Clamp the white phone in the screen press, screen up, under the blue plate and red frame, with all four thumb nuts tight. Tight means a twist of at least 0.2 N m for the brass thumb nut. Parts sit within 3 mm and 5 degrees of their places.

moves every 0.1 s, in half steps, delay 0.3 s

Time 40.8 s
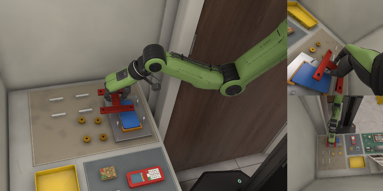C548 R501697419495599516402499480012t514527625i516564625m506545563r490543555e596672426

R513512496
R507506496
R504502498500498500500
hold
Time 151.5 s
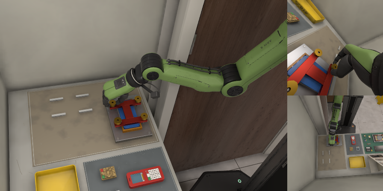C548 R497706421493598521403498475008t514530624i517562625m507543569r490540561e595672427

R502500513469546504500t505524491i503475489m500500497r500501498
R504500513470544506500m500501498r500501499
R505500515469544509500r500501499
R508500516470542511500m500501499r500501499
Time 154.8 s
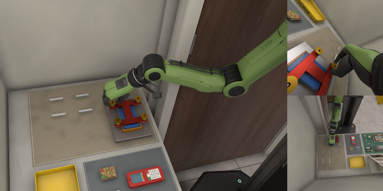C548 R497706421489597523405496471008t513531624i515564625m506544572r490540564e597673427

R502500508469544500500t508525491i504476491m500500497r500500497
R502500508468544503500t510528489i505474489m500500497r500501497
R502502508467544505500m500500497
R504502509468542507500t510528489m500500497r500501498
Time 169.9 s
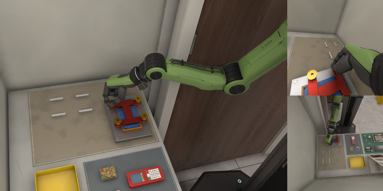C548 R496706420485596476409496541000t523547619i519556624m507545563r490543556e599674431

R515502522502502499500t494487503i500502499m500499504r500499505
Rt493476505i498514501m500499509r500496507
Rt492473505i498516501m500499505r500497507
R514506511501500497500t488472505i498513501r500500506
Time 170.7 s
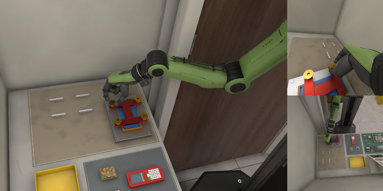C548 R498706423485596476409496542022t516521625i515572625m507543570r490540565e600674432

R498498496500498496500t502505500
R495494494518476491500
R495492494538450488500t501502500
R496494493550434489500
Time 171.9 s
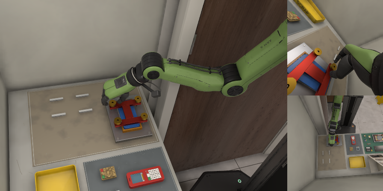C548 R497705421486595529407497463019t515523625i515571625m506543574r490541566e597673426

R498504501497502499500t500505500i500495500
R498502501496504502500t500505500i500495500
R499502503495506503500t500502500i500495500
R499502503t501505499i501494499
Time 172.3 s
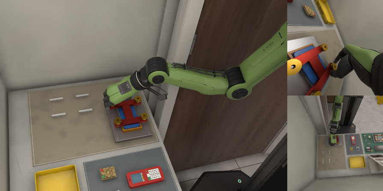C548 R497706421475589538415499448014t515526625i515568625m506543574r490541566e600674426

R497502504496506500500t502516495i502484495m500500498r500500497
R497502504486518494500t503526491i504475490m500500497
R496500506474532488500t504528489i505473488m500500497r500500497
R496498506469540486500m500500497r500500497
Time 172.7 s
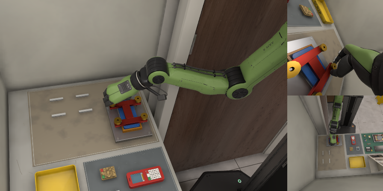C548 R497706422475590536413496450011t514528625i515566626m506543574r490541566e600674426

R498498505468544489500i505474489m500500497r500500497
R499498503468544494500m500500497r500500497
R502498504467544496500t508525490i505476490m500500497r500501497
R502498504468546498500
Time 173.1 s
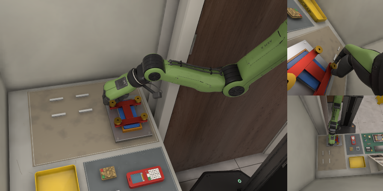C548 R497706422490597523404496472007t512531624i515563625m506543570r490541562e595672428

R504500503467546501500t511524491i500475489m500500497r500501497
R507500496466544503500i492474488m500500497
R507498492470540506500t513521492i492474487r500501498
R504498494480524505500t516519492i499474488m500501498
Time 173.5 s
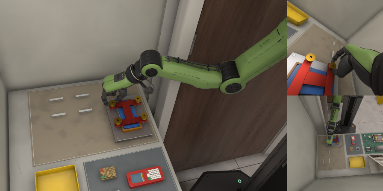C548 R497706424496600505400496501003t510534622i529561625m506543567r490542559e595672430

R504498494t510518493i504477490
R501498488
hold
Rt508515494i504479491m500501500
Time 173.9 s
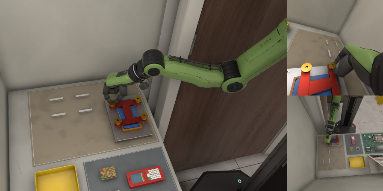C548 R497706424492599486404496529000t510538621i516560624m506544563r490543556e597673432

Rt508508498i502486495m500500502r500499502
Rt507494502i500499499m500499507r500498506
R500496487498500501500t506484504i499509501m500499510r500497507
R501498488t507483503i500510501r500498507
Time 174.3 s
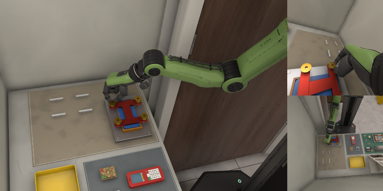C548 R497706424492599486404496529000t508540620i516560624m506545563r490543556e597673432

Rt509486502i500509501m500500505r500500505
Rt505491501i500504501
Rt503493501i499500500
Rt499500500
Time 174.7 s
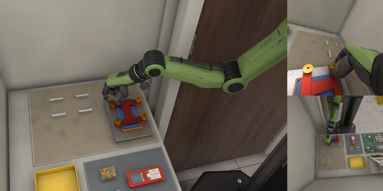C548 R497706422491598485405496529016t514525624i515570625m506544572r490539564e597673431

R499498498499502498500t498504500
R498496496502498495500i500499500
R496494493519474493500t499503500
R496494488537448493500
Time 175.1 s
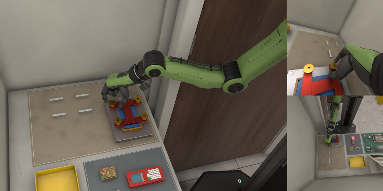C548 R497706423491598485404496529023t517519625i515571625m506543574r490540566e597673431

R499496489545436496500
R500498491547434499500
R503500492547434506500
R504502491544440512500
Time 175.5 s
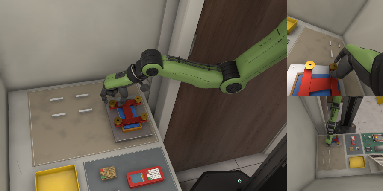C548 R497705422497600501400497506019t515523625i515571625m507543574r490540566e594671429

R504504496527462509500
R502506499t500504500i500496500
Rt500505500i500495500
R499502498497502499500t500505500i500495500
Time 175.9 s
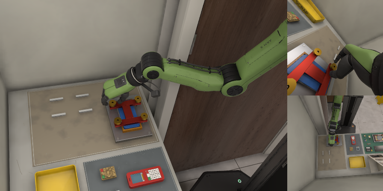C548 R497705421488595527406498465019t515523625i515571625m507543574r490540566e596672427

R500502500496504502500t500505500i500495500
R499502503496506502500t500505500i500499500
R499502503496504502500t501505499i501495499
R499502503496506500500t502515495i503484495m500500498r500500497
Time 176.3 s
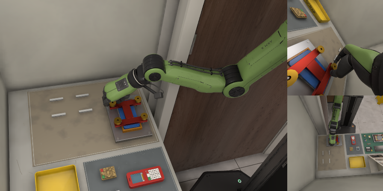C548 R497706421485594530408498460013t515527625i515567626m507543574r490540566e597673426

R497502504485518496500t503525491i504474490m500500497
R496502506474534493500m500500497r500500497
R498500505470542493500t502519494i504479493m500500497r500500497
R498500505469544495500t502517494i503482494m500500497r500500497
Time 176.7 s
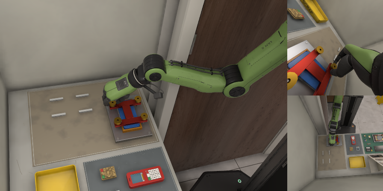C548 R497705422485595528407496463010t515529624i516566626m507543573r490540566e597673427

R501500506468544498500t503513496i502486496m500500497r500500497
R501500506469544500500t505517495i502484495m500500497r500501497
R503502505468544503500t506514496i501486496m500500497
R504502507467544505500t507516495i502483494m500500497r500501497
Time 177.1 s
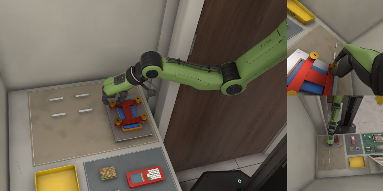C548 R497706422495599511401496491008t513530624i516564625m507543569r490540561e595672428

R506502508469542509500t509519494i503481493m500500497
R506502508470538511500t510522492i504478491m500501498r500501498
R505502506479524508500t510524491i503475490m500501498
R504502503492510502500t512524491i502473489m500501499r500501499
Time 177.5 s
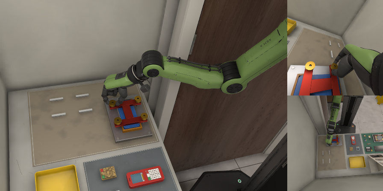C548 R497706422493599489403496523008t511531623i516564625m507544565r490542558e596672430

Ri503473489
Rt514524491i504474489
Rt512518494i504480493
R502502504499502498500t504506498i501493498
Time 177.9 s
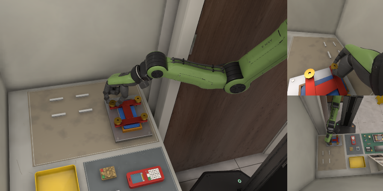C548 R497706422485596476409496541007t509532623i516565625m507545563r490543556e600674432

R501500502498504496500t500499500i500501500
Rt499498500i499502500
R501496502501500497500t500497500i499503500
R506476499502498499500t501495500i500503499
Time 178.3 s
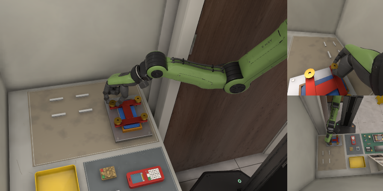C548 R497706422486596476409497541008t509532623i517565626m507545563r490543555e599674432

R511456495503496501500t504491501i500505499m500499505r500498505
R514464493510486502500t505493502i500505500m500499506r500499505
R515482490519476502500t504495501i499502500m500500506r500499505
R520496486521470503500t503498500m499500506r500499506
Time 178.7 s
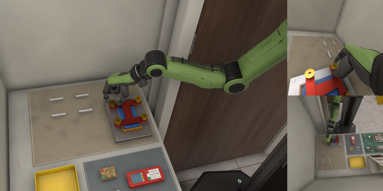C548 R498704422487596476409498542013t508529623i516570626m507545563r490543555e599673431

R523500484523468502500t502499500m499500505
R527500482523468502500
R529498481521468503500m500500502r500500502
R529500481521468503500r500500501
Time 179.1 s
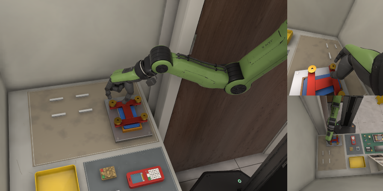C548 R501699421489598485404493527022t513521624i515573625m506544570r490541562e601674431

R529500481523468502500
R530502483523468502500
R530500483521470503500
R530500483521470503500
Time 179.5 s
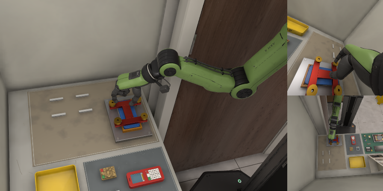C548 R508699417488599500401488500022t514521624i515573625m506543574r490540566e607677427

R529500481523468502500
R531502482523468502500
R530502483521468503500
R530502483523468502500
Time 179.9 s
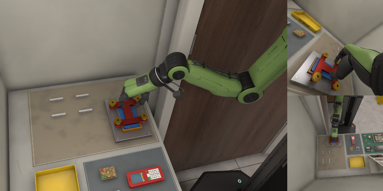C548 R513699415485598512403488478022t514521624i515573625m506543574r490540566e611679425

R530500483523468502500
R528502484521470503500
R524504486521472503500t501502500i500498500
R521510488516478501500t501507499i501494499m500500499r500500499
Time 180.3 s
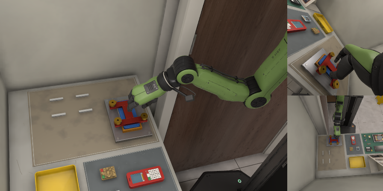C548 R520699412478594526413493452022t514521624i515573625m506543574r490540566e619680420

R518518491510486502500t500502500i500498500m500500501r500499500
R511528495t501508499i501493499m500500499r500500499
R505532497t500498501i499501501m500500501r500500501
R502524499498502501500
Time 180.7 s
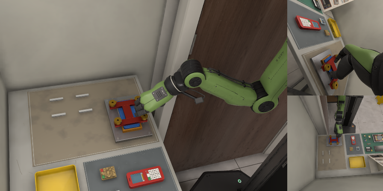C548 R524700410471590533422498437019t515523624i515571625m506543574r490540566e623681418

Rt499501501i499499501
Rt500505500i500495500
R500500500499502498500t500506500i500494500
Rt500505500i500494500
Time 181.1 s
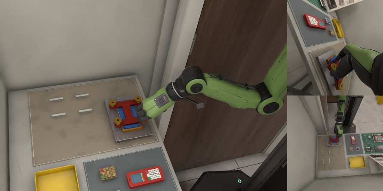C548 R526706409470589534423498436017t515524624i515570626m506543574r490540566e627681417

R498500501497502499500t500505499i500494499r500500499
R500500500497502499500t501515495i502484495m500500497r500500497
R498500501496504497500t502525490i504475489
R496498502487516491500t503527489i505473488m500500497r500500497
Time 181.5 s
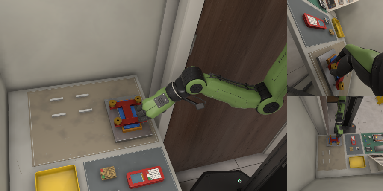C548 R526706409471590533423498436011t515529625i515566626m506543574r490540566e626681417

R495498503476532483500t502528489i505472488m500500497r500500497
R496496504469540482500m500500497r500500497
R497498504470542484500i503473489m500500497r500500497
R497500504470544488500t504528489m500500497r500501497
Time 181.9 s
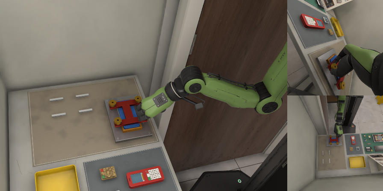C548 R526706409475592531419498441008t516531624i515564625m506543572r490540563e625681418

R498498505471544490500t506525491i502476491m500500497r500501497
R499498507470544493500t507517495i502485495m500500497r500501497
R499498507469546495500t509519494i501483494m500500497r500501498
R501500506468546498500t509517495i499485495
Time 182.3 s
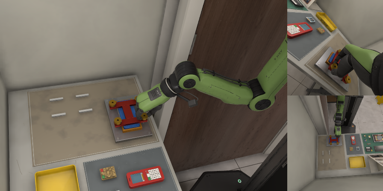C548 R525706409493599514405498468007t511531624i516563625m506543568r490541559e620680420

R503500505469544500500t510519494i501483494m500501498r500501499
R504500507469544504500t511522493i502480493r500501499
R503500510470542506500t512524491i503477491m500501499
R504500507479526504500t512527490i503475490
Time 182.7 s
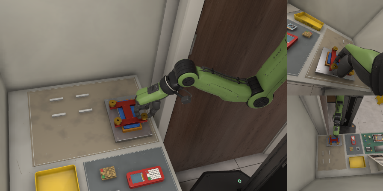C548 R525706409498599490400498505008t510531624i517564625m506544564r490542556e621681424

Rt513528489i502473488
R499500503498502501500i500472488
Rt514526490
Rt515527489i502473489
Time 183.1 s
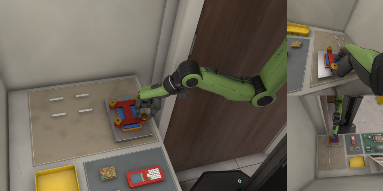C548 R526706409491596474404498527007t510532623i520564626m506545563r490543555e624681425

hold
hold
Rt506515496i502486496
R501498502502498499500t498500500i501500500
